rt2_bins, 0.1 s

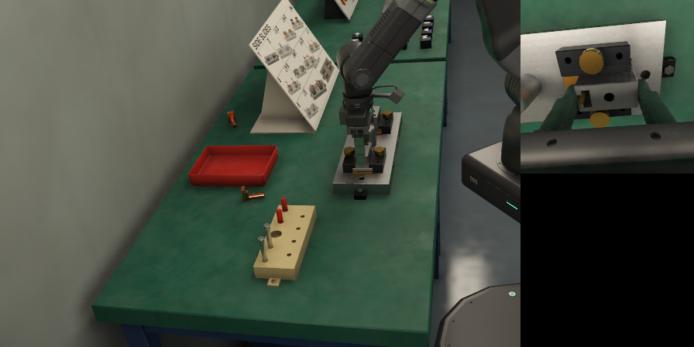R 387 -200 74, 0 0 -100, 61 79 0, 64. Base. Camera 1015 976 830, -26 -82 -51, -91 38 -15

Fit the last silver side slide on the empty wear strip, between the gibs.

0 126 125 128 128 128 128 130 128 128 128
